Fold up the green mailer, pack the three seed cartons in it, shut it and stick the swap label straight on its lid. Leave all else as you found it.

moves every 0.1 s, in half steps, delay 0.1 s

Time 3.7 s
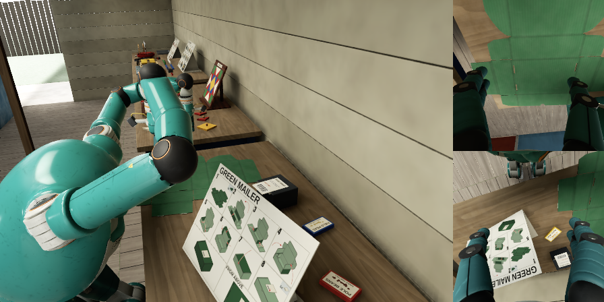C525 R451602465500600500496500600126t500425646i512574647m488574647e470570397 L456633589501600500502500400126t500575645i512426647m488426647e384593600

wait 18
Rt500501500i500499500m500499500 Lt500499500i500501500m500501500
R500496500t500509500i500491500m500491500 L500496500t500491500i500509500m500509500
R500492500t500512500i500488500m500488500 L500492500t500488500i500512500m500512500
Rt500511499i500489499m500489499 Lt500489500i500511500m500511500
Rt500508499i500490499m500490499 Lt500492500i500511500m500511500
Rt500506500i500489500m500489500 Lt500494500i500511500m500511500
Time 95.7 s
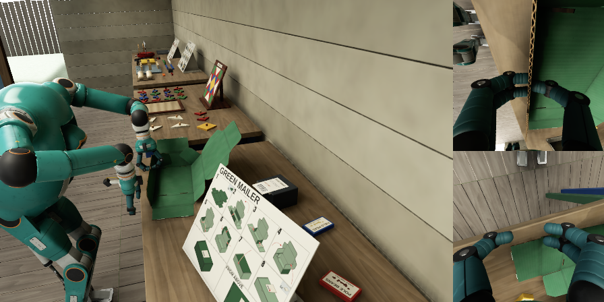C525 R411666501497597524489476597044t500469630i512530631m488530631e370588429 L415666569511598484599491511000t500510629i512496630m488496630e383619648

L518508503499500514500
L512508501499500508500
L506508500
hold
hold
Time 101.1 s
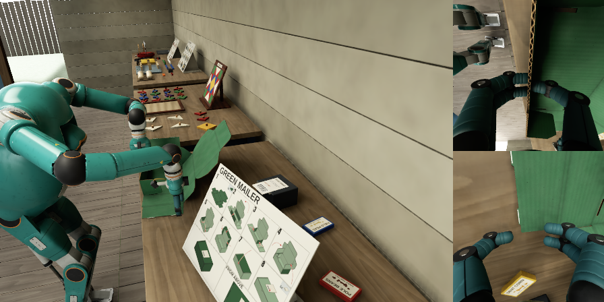C525 R453672504499599515486485598044t500469630i512530631m488530631e393600452 L405666572503599483599499512000t500510629i512495630m488495630e381620652

R584506509492502501500
R571510517490502501500
R540516531490500497500
R514520539492500495500
R502514526e505500514
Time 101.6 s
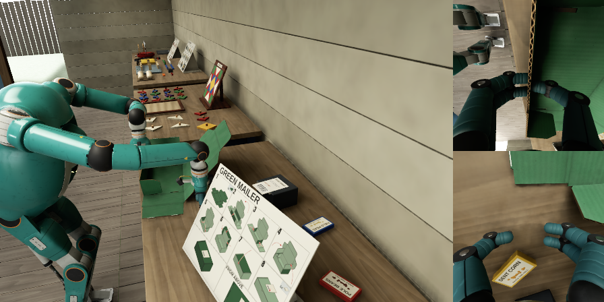C525 R471674508497600508487491599044t500469630i512530631m488530631e404603475 L405666572503598483599499512000t500510629i512495630m488495630e381620651

hold
hold
hold
R474498502500500496500
R448496503501500492500
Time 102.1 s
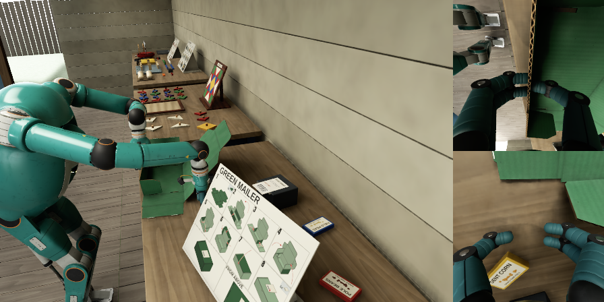C525 R471676511499600507487493599044t500469630i512530631m488530631e405603477 L405666572503599483599499512000t500510629i512495630m488495630e381620652

R432494500503500492500
R426496503506498496500
R429500509508498501500
R439500518508500501500
R454492535506500498500i500501500e489492481
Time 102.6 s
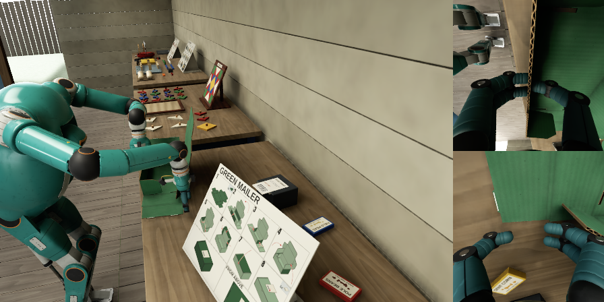C525 R455675512504599510486490599044t500469630i512530631m488530631e397602457 L405666572503599483599499512000t500510629i512495630m488495630e381620652

R467486552506498498500e502492500
R490486563505498492500
R504496564503500486500
R508500563499500486500
R504506562497500490500
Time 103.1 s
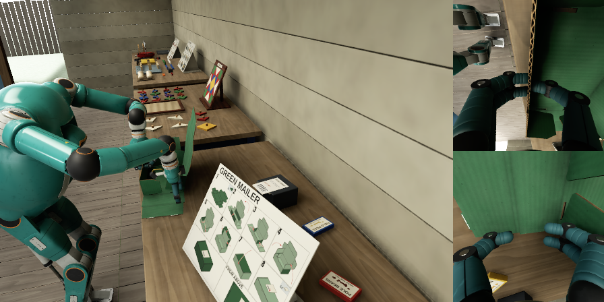C525 R448672526510598515485486598045t500469630i512531631m488530631e397601458 L405666572503599483599499512000t500510629i512495630m488495630e381621652

R512512567498500494500
R520514565m500502500 Lt500484488m500510495
R515510543
Rm500503500
hold
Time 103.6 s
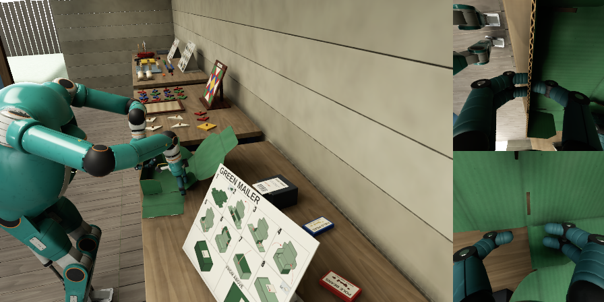C525 R451674541515598515485488598044t500469630i512531631m488529630e402605470 L405666572503598483599499512000t500510629i512495630m488495630e381621652

hold
Rm500502501
Rm500502501
hold
R500498496
R496478470502500500500
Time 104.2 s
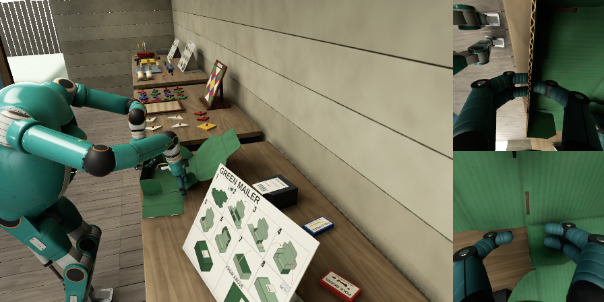C525 R451674541515598515485488598045t500469630i512531631m488530630e402605470 L405666572503599483599499512000t500510629i512495630m488495630e381621652

R494460439506498502500
R505464428509498515500
R516482431510498527500m500499500e490484475
R504494438508498525500
R482498441507500514500
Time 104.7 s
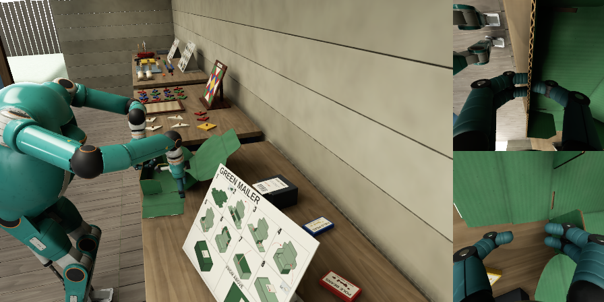C525 R452668525503598521486480597045t500469630i512531631m488532631e399601460 L405666572503599483599499512000t500510629i512495630m488495630e381620652

R450504443503500508500
R433500452503506508500
R447486485511532515500
R471472516521562521500
R484470529524574530500e483492481
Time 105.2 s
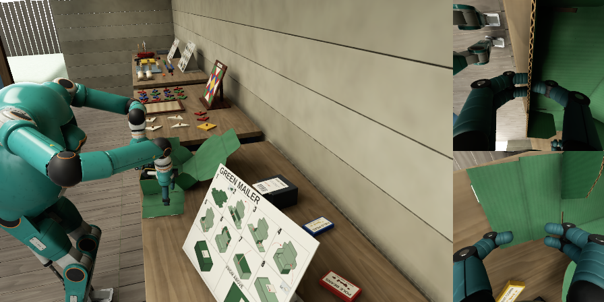C525 R439665516496596529504471596045t500469630i512531631m488531631e390599447 L405666572503599483599499512000t500510629i512495630m488495630e381620652

R488474525526576536500
R495480514527572542500
R500488504527566550500
R505494492528560556500
R507500486532554560500
